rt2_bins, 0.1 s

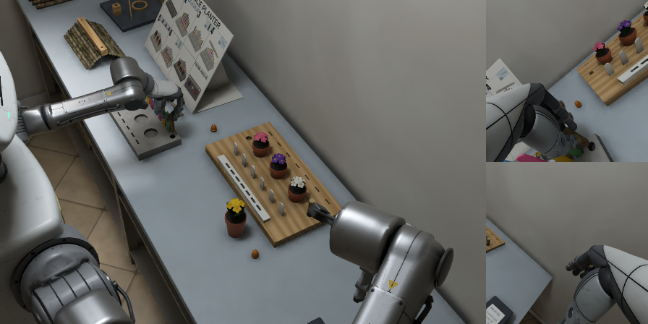R 495 -458 515, 0 0 -100, 100 0 0, 104, tips 9 -10 133, 25 112 135, 7 113 135, -11 113 131. L 633 432 117, 5 6 -100, -99 13 -4, 6, tips 17 -38 134, 26 -60 135, 6 -61 135, -12 -47 60. Base. Camera -14 -723 1327, 43 53 -73, 79 -61 2

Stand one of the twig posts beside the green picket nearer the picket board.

0 128 128 128 128 128 128 0 128 128 128 128 128 128 128 128 128 128 128 128 127 128 127 128 128 128 255 128 128 128 128 128 128 128 128 128 128 128 128 128 128 128
